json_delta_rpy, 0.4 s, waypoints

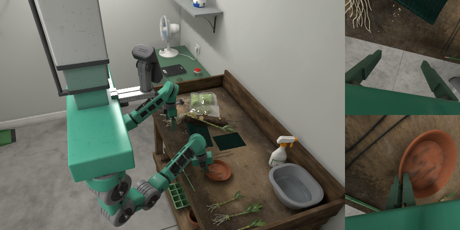R 516 10 871, 27 -10 -96, 90 -33 28, 6. L 398 312 1017, 0 0 -100, 0 -100 0, 104. Base. Camera 32 -820 2047, 25 74 -63, 95 -31 0

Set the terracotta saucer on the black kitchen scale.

{"right": {"position": {"x": 5.8, "y": -3.6, "z": 66.9}, "rotation": {"roll": 6.6, "pitch": 16.8, "yaw": 1.1}, "grip": 0.00}, "left": {"position": {"x": 0.7, "y": -0.1, "z": 0.1}}}
